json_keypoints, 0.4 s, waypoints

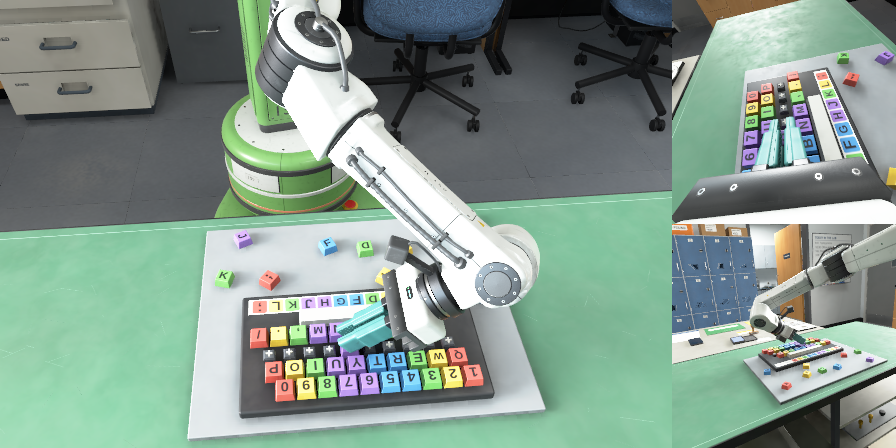R 879 -96 68, -14 -79 -60, -98 17 0, 9. Base. Camera 1290 -223 722, -67 18 -72, 26 97 0
{"arm": {"points": [895.4, -1.8, 140.3, 893.2, -98.8, 68.2, 864.5, -93.8, 68.2]}, "base": [0.0, 0.0, 0.000]}

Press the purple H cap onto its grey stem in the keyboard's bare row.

{"arm": {"points": [893.8, -2.0, 130.9, 891.9, -99.1, 58.8, 862.7, -94.0, 58.7]}, "base": [0.1, 0.0, 0.000]}
